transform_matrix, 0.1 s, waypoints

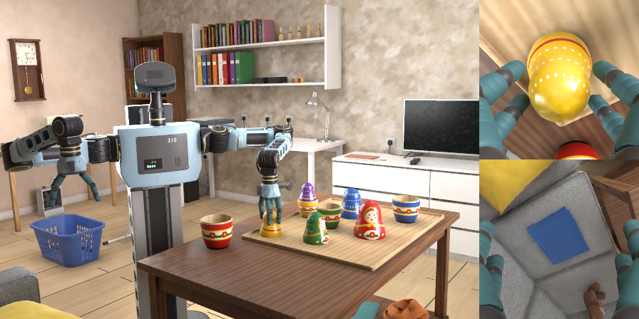R 391 -338 995, 0 0 -100, 0 100 0, 112, tips 19 -66 131, 19 66 131, -19 66 131, -19 -66 131. L 353 332 828, 0 0 -100, 99 -11 0, 60, tips 19 38 131, 19 -38 131, -19 -38 131, -19 38 132. Base. Camera 1888 -380 1339, -92 36 -17, 37 93 -3
right matrix: -1.000 0.000 -0.002 0.391 0.000 1.000 0.000 -0.338 0.002 0.000 -1.000 0.995; gripper: 0.112; thumb: 0.019 -0.066 0.131; index: 0.019 0.066 0.131; middle: -0.019 0.066 0.131; ring: -0.019 -0.066 0.131
left matrix: 0.113 0.994 -0.001 0.353 0.994 -0.113 0.001 0.332 0.000 -0.001 -1.000 0.828; gripper: 0.060; thumb: 0.019 0.038 0.131; index: 0.019 -0.038 0.131; middle: -0.019 -0.038 0.131; ring: -0.019 0.038 0.132
base: 0.000 0.000 0.000

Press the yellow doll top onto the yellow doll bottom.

right matrix: -1.000 0.000 -0.001 0.391 0.000 1.000 0.000 -0.338 0.001 0.000 -1.000 0.995
left matrix: 0.115 0.993 0.002 0.353 0.993 -0.115 0.002 0.333 0.002 0.001 -1.000 0.828; gripper: 0.050; thumb: 0.019 0.031 0.131; index: 0.019 -0.032 0.131; middle: -0.019 -0.032 0.131; ring: -0.019 0.032 0.132
